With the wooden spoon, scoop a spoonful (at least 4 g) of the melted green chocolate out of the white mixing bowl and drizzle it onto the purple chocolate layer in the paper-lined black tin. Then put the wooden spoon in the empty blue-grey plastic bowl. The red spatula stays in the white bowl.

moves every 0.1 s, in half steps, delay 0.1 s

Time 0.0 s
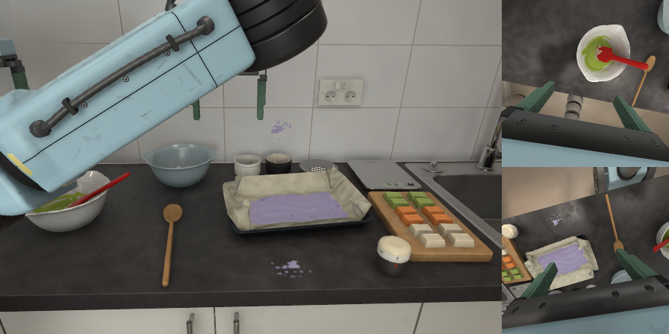C524 R485541403500600499400500497110e497495330 L369541411500600499600500503110e301497380

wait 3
R500502500e502494499 L500502500e499494503
Re504490500 Le497490503
Re506490500 Le495488504
Re506490500 Le495488504
Re506486500 Le496486506
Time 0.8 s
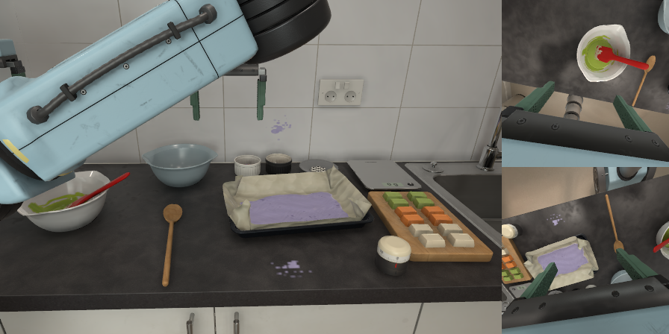C524 R485541403500600499400500497110e498493330 L369541411500600499600500503110e301495381

Re506482500 Le496484506
Re506480500 Le494482507
Re509478501 Le494480507
Re509478501 Le495478509
Re509476501 L500502500e497478508
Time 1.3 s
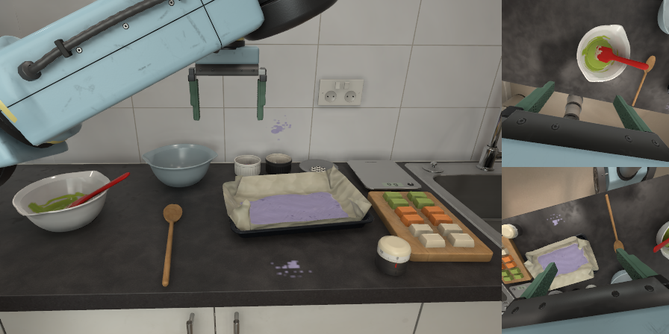C524 R485541403501600499400501497110e500488330 L369541411500600499600500503110e299491382

R499502498e507476501 Le497476508
Re507474501 Le497476508
Re505472502 Le499476507
R498500501e505474502 L501500502e499478507
Re506474504 Le499480507
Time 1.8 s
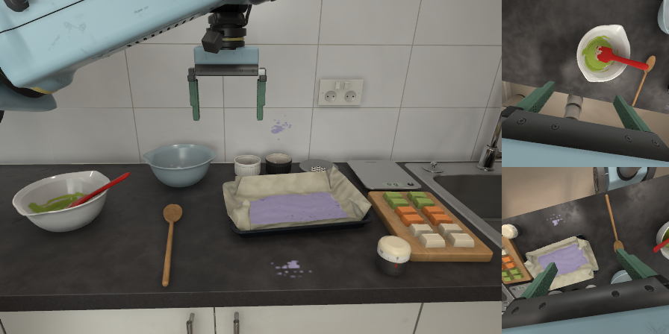C524 R485541403501600499400501497110e502481331 L369541411500600499600500503110e298484384

Re506472504 Le499478507
Re504470505 Le498476505
Re503470503 Le500476504
Re503472503 Le500478504
Re504472505 Le500480506
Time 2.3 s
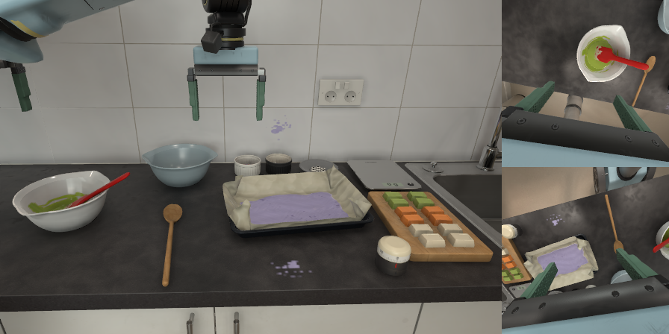C524 R485541403501600499400501497110e503474332 L369541411500600499600500503110e298478386

R500498500e502472506 Le500480504
Re502474504 Le502482504
Re502480504 L500498500e502486504
Re502482504 Le501488502
Re501486502 Le501490502
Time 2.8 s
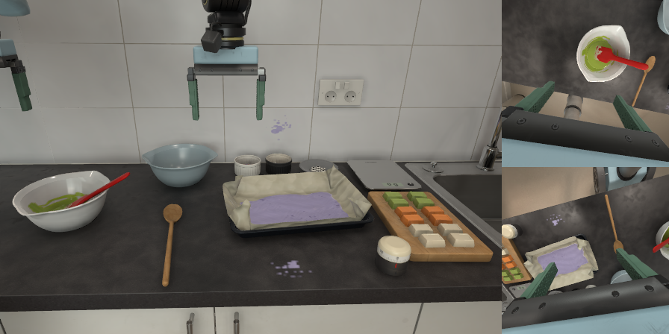C524 R485541403501600499400501497110e503467334 L369541411500600500600500503110e298473387

R500498500
Re500492500 Le501494502
hold
hold
hold
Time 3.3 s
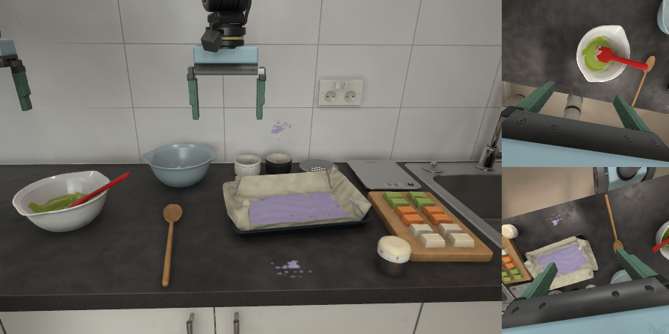C524 R485541403501600499400501497110e503464334 L369541411500600499600500503110e299472387

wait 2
R502500499
R505502496500502500500
R508504494e503502492
R513508490499504498500e502498490
R516510487501506497500e504500488
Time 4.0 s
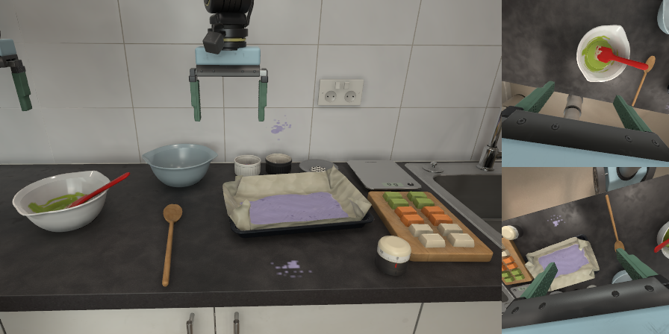C524 R487542402501600499400501498110e504465334 L369541411500600500600500503110e299472387

R519512483501506497500e506504482
R522516480501508497500e506506482
R523522477500510496500
R522526476500510496500
R522528474499508498500
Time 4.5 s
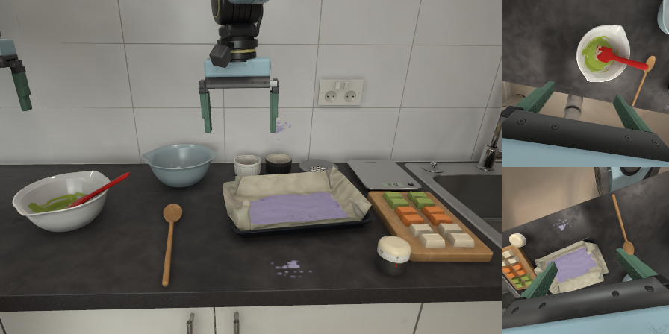C524 R492546397504600500400504506110e505466329 L369541411500600499600500503110e299472387

R521532472499508498500
R517536469499510498500e507516480
R510540468499510498500e508520477
R504544468500508500500e508526477
R497546471500506500500e508530477
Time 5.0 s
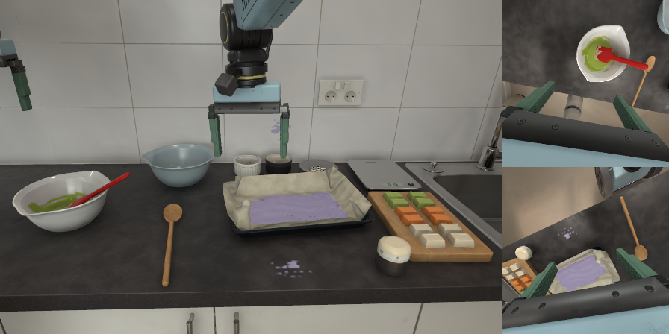C524 R497556389505600499401506515110e508471323 L369541411500600500600500503110e299471387

R488550472501504502500e505532487
R483550475e505534487
R475550476499502503500e504536494
R467550479500502504500e504538494
R462550481502498504500e504536498
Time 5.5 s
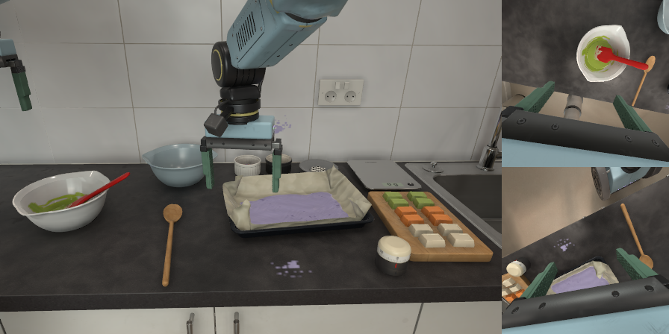C524 R493570382504600499402504518110e509480319 L369541411500600499600500503110e299472387

R456548488502496504500e500534506
R450546488502494504500e500534511 Le501500502
R448542489502492504500
R448536494502492504500
R447534492502490504500
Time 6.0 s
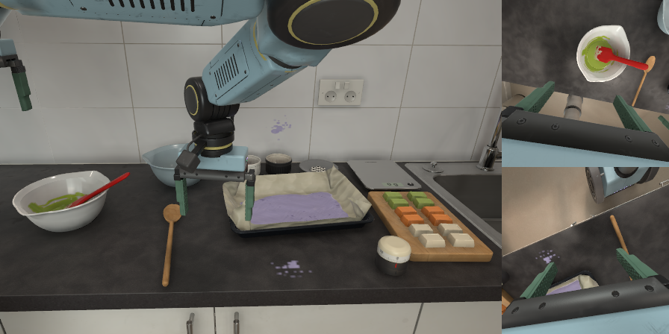C524 R480582379500600501401500513110e509489320 L369541411500600500600500503110e299472387

R446528496503488503500e497526519
R449524497503488503500e497518523
R452520498505488502500e495510530
R457516496504488500500e494506528
R461512495503488501500e495506524
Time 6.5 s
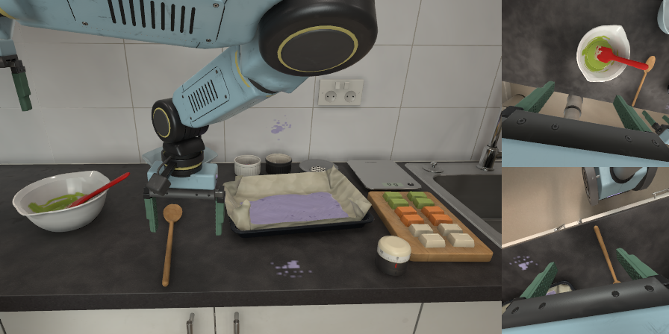C524 R467589378498600504400498502110e508495326 L369541411500600499600500503110e299472387

R465512493503488501500e497500523
R472510494504488498500e495500524
R475506497504490498500e496498521
R479504496502492499500e495498519
R483502496502492499500e495494519
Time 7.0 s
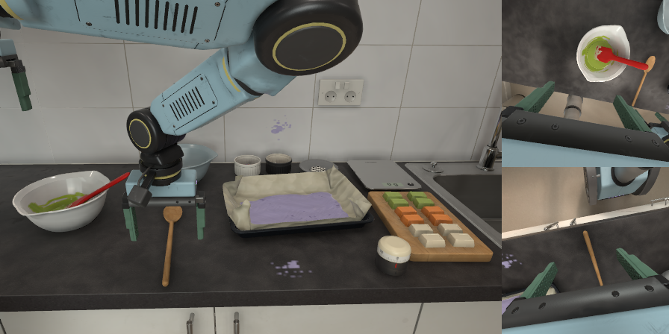C524 R458592377498600507400499492110e507496332 L369541411500600500600500503110e299472387

R488502496502492499500e495496515
R490502498502494499500e496496512
R492502497502494499500e498496510
R495500498e496496510
R497500497500498500500
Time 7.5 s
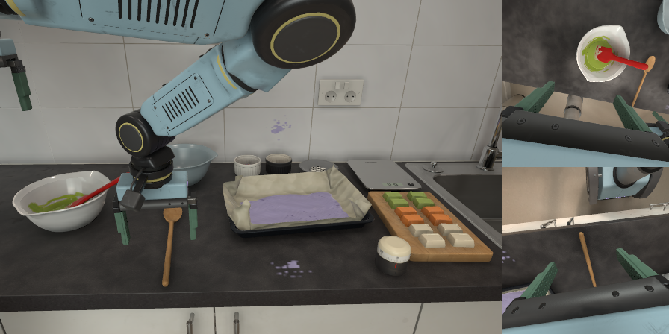C524 R455592376498600508401500485110e506495336 L369541411500600500600500503110e299472387

R497500499
hold
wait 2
R501506502500500500495
R501512502500500500478
R500524500e496516506
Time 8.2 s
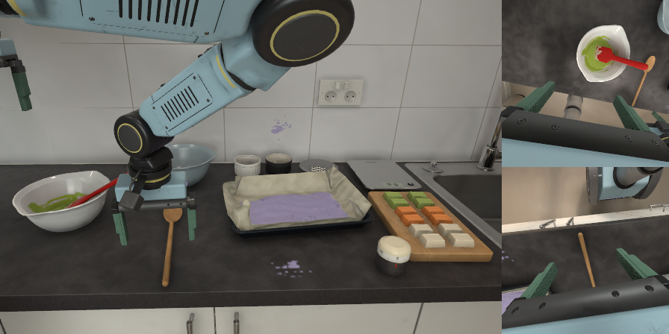C524 R455593376498600508401500485106e505494337 L369541411500600500600500503110e299472387

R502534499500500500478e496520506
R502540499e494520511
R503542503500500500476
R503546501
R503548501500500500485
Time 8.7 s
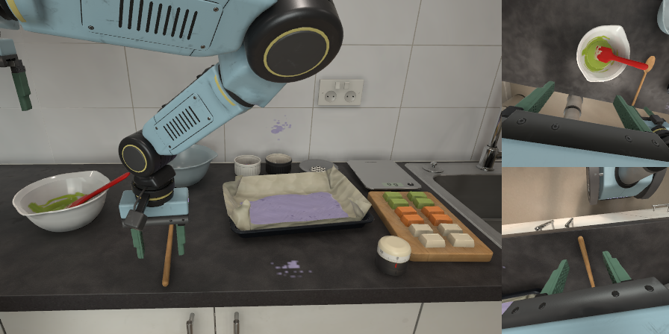C524 R455602376499600508401500485056e504499341 L369541411500600500600500503110e299472387

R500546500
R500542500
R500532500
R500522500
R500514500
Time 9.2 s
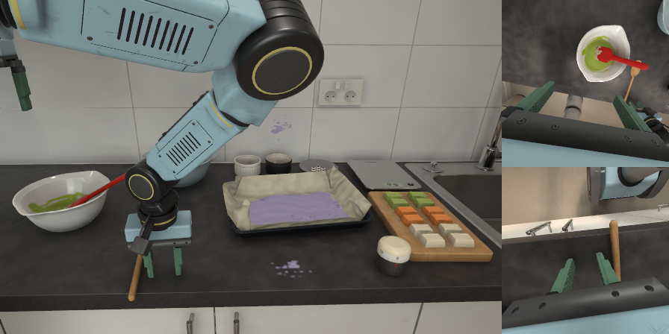C524 R456613376499600508401500485041e500505345 L369541411500600500600500503110e299472387

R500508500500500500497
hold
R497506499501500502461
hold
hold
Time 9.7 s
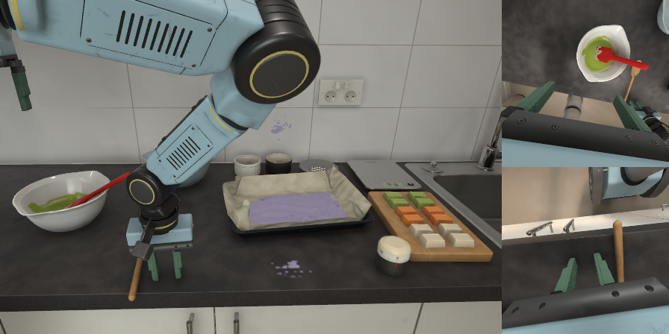C524 R457615376501600509401502485025e500505346 L369541411500600500600500503110e299472387

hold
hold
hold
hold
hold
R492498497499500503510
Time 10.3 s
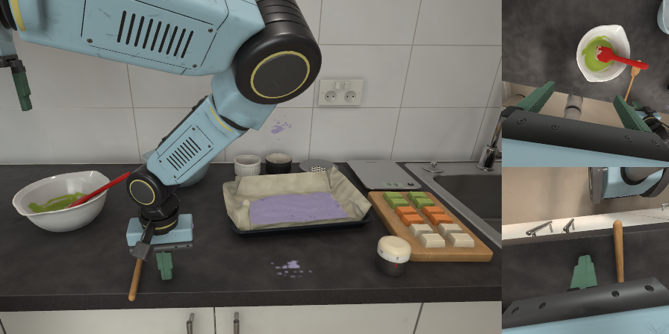C524 R457615376500600509401502485000e500506346 L369541411500600500600500503110e299472387

R490488496499500503525
R489472494501500502500
R483460490501500502523
R468464481
R458478472500500500505e497500508
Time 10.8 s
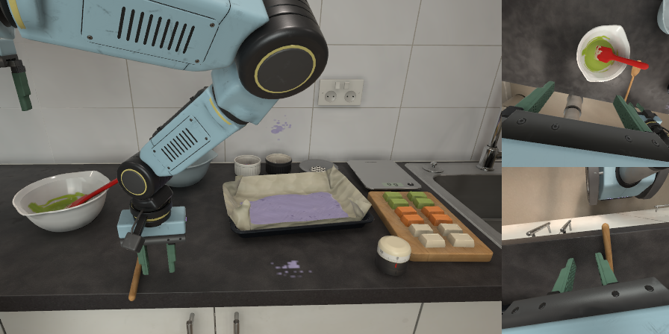C524 R453609374499600509401500485038e501504344 L369541411500600500600500503110e299472387

R454496467e489510520
R458510472
R473524481
R485530491
R494528496
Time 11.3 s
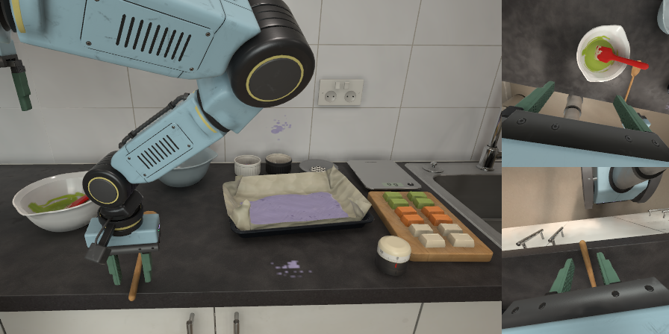C524 R443610368499600509401500485043e499507348 L369541411500600500600500503110e299472387

R500524500500500500497
R500516500
R500510500
hold
R500502500498500501460
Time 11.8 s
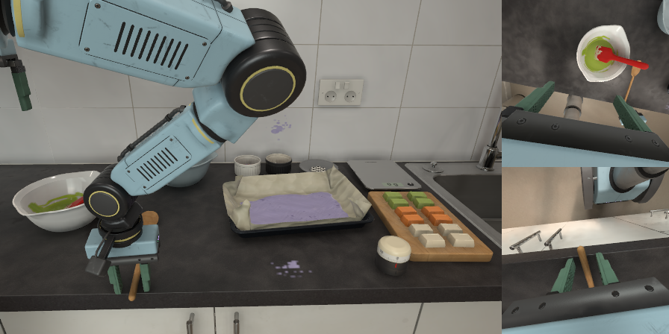C524 R443615368499600509401500485040e497510349 L369541411500600500600500503110e299472387

hold
hold
hold
hold
hold
R503494507 L488500498
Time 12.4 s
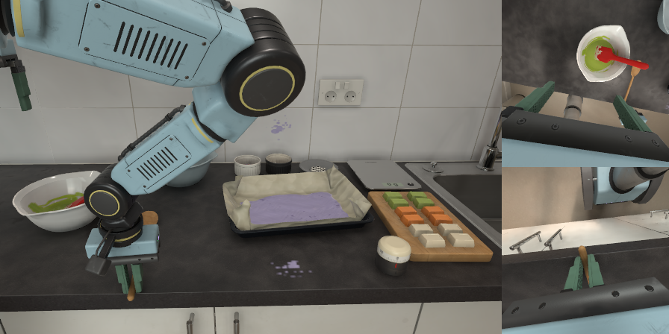C524 R443615368499600508401500485011e497510350 L369541411500600500600500503110e298472387

R507482517 L474500496
R511462537502500499500 L449500493
R515442552502498499500 L428500489
R518424564504492500500 L411500485
R521412571506486500500 L402500484e413490467
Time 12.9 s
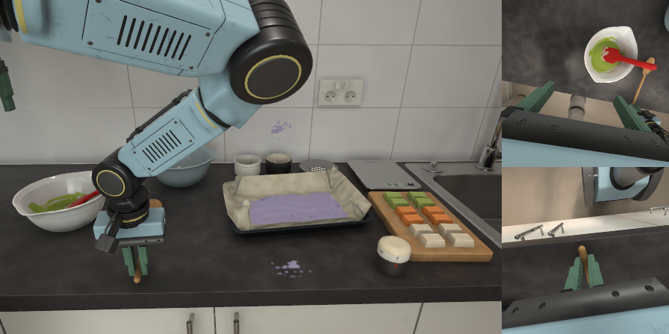C524 R445607375499600508401500484011e499505349 L359541409500600500600500503110e289471385

R519404572509478501500 L398500484
R516400569510470502500 L400500483
R508400562502460499500 L409502484500500500500
R500402552493454494500e496460517 L421500487
R489418535484450487500e481460547 L443500493
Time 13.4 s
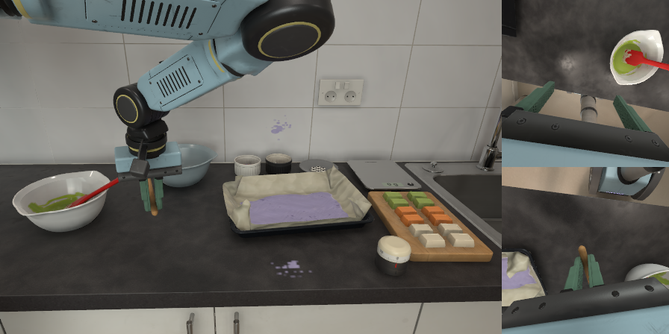C524 R449582393495599512408500461011e503493344 L333541405500600500600500503110e265471374

R479438517477450481500e467468568 L466500497
R473450509472452475500 L484502498
R470454506473452472500
R468456507476452469500
R470454510478454468500
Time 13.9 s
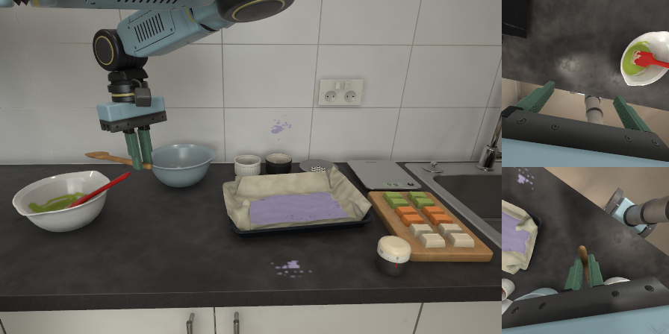C524 R443564398511599491434500424011e493484361 L324541404500600500600500503110e258472369

R476452514481456465500
R479452517482458462500
R486458519487464464500
R492462518491470469500
R496472512495480478500
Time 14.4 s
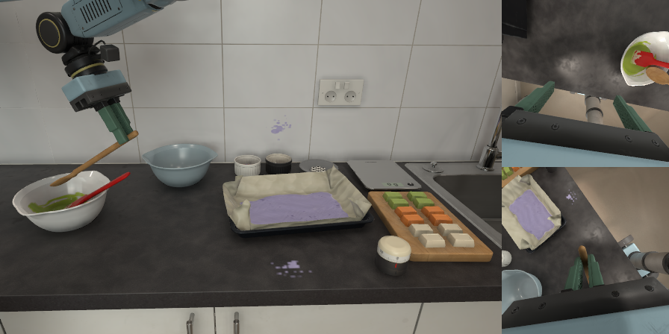C524 R437551402547587485469500405011e473478379 L324541404500600500600500503110e258472369

R499484507496488486500
R500494504
Re493494503
R500500500500500500500
hold
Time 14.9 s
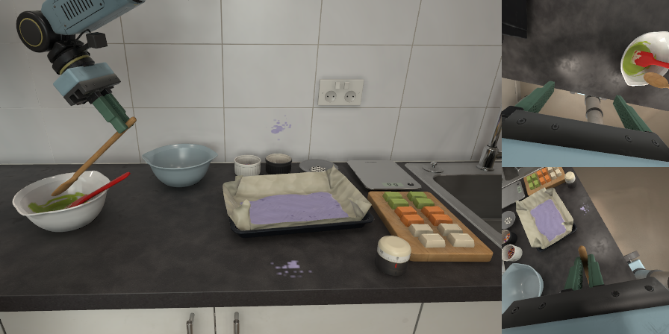C524 R436547404559580488479500402011e467475383 L324541404500600500600500503110e258472369

hold
hold
R486504502497502488500
R467508505494504474500e421502535
R464520506494504474500e407502536
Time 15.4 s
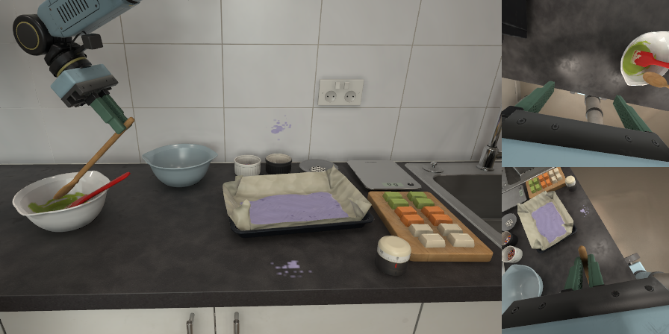C524 R435547404563576486478500402011e464475384 L324541404500600500600500503110e258472369

R469528504496504480500e426514526
R478534505498502486500e445526519
R487536510498500490500
R496534517498498496500
R501528523500496500500
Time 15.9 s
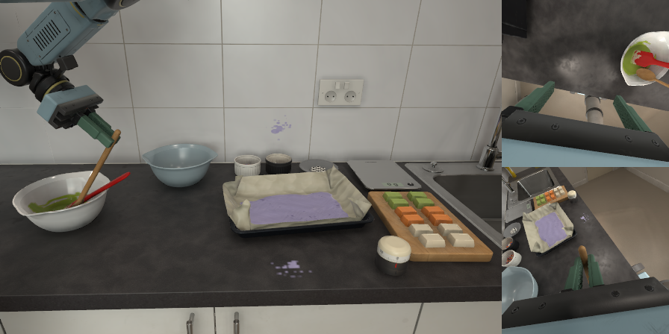C524 R428555407574564482476500403011e445480391 L324541404500600500600500503110e258472369

R516532539502490510500
R523544549505484522500
R510584535508486546500
R484618518510488565500
R486596488510494565500
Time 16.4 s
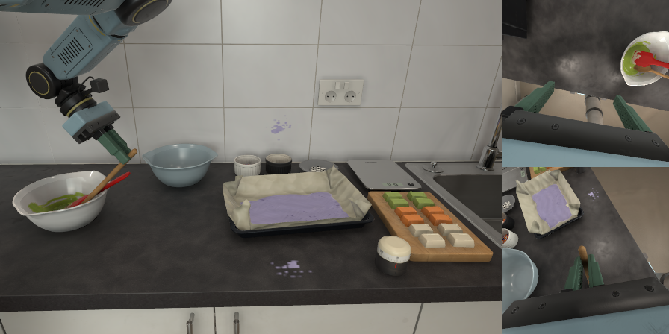C524 R431571416559581491486500401011e451486390 L324541404500600500600500503110e258472369

R504558468507498560500
R530546457506500567500
R541552459507500575500
R533554475509500574500
R517544495508500562500
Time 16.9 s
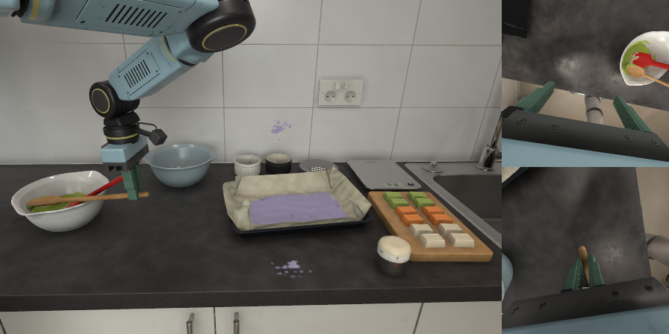C524 R436589408500600500488500401011e483494372 L324541404500600500600500503110e258472369

R510512502505502533500
R508490503 L496500502
hold
R502496499
hold
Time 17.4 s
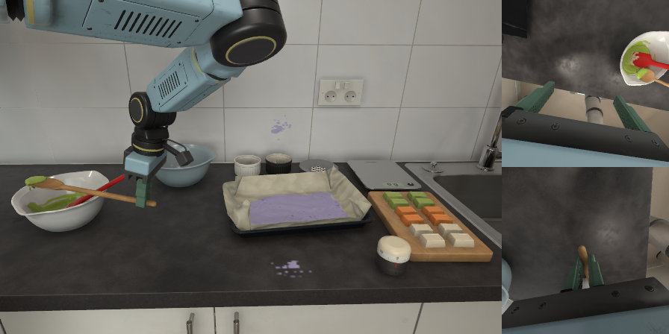C524 R438592408479598503488500401011e493498361 L324541404500600500600500503110e258472369

L500500500
R500500500
hold
hold
hold
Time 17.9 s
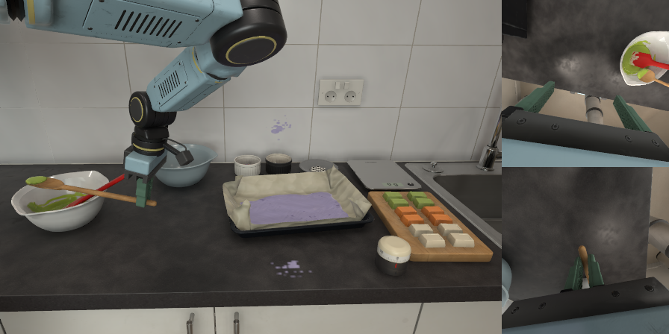C524 R438591408479598503488500401011e493498361 L324541404500600500600500503110e258472369

hold
hold
hold
hold
hold
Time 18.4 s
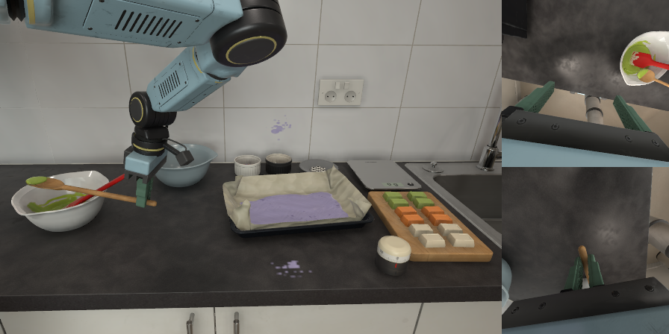C524 R438591408479598503488500401011e493498361 L324541404500600500600500503110e258472369

hold
hold
hold
R509498501
R519496494501504502500
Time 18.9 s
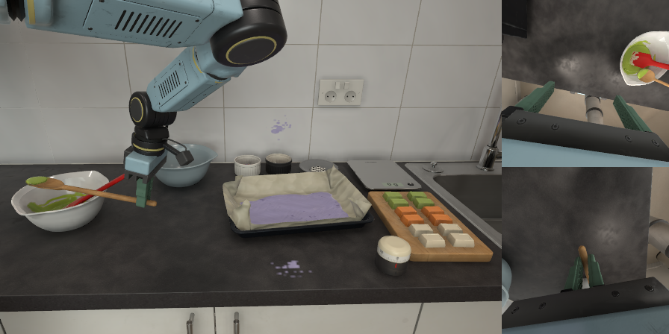C524 R438591408479598503488500401011e493498361 L324541404500600500600500503110e258472369

R536490483499510503500
R551486466499516503500e534486451
R572484459502520504500e545480427
R584486452502524506500
R590484452500526506500
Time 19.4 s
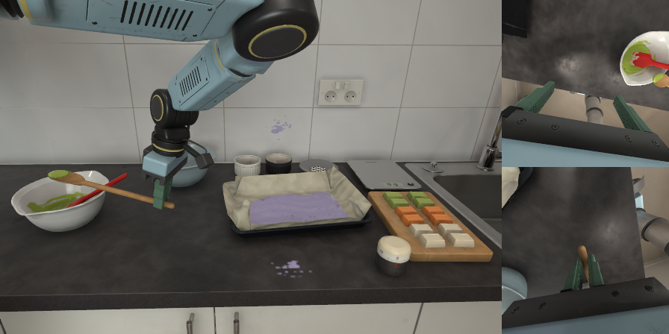C524 R452588400478597506475500403011e500495350 L324541404500600500600500503110e258472369

R591482453500526504500
R589486454502528504500
R588488457501528502500
R586492462501528502500
R585494469501528502500
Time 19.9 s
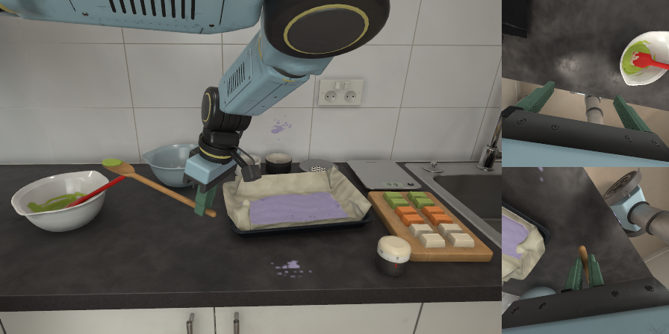C524 R476584388476596513451500413011e509491324 L324541404500600500600500503110e258472369

R583496470500528500500
R582500473500528500500
R577504477500528500500
R576502479499528498500e497500467
R574506480499528498500e497504473
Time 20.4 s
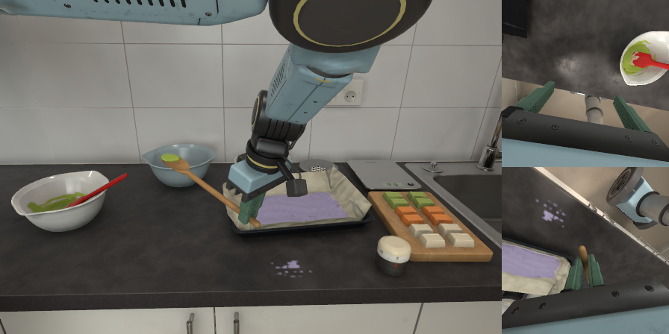C524 R497584380480596519430500429011e510489309 L324541404500600500600500503110e258472369

R572512481499528498500e499502481
R568514482497528499500e500500494
R567518485497528499500e499500498
R569516489497526497500
R565520490497526497500
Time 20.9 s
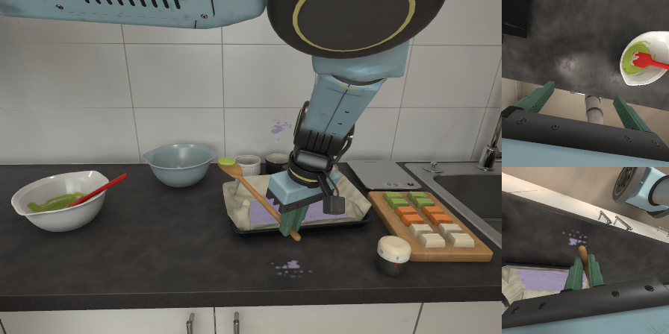C524 R516588375487597522414500449011e509489305 L324541404500600500600500503110e258472369

R564522493497526497500
R558516493494526496500
R549490493481518491500
R540460492466508486500
R532438498457498481500
